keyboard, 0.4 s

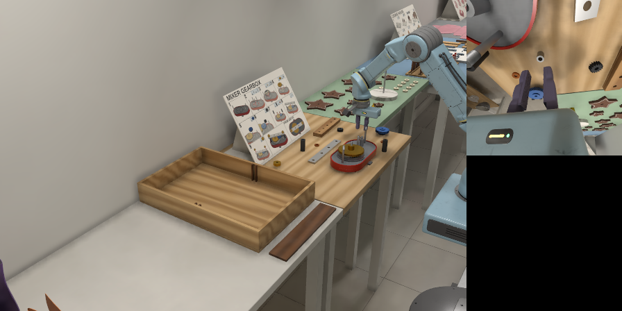R 483 781 1750, 1 100 0, -80 1 60, 22. Base. Camera 1702, -2 46 89, 100 4 0

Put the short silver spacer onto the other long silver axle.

> d2 f24 w4
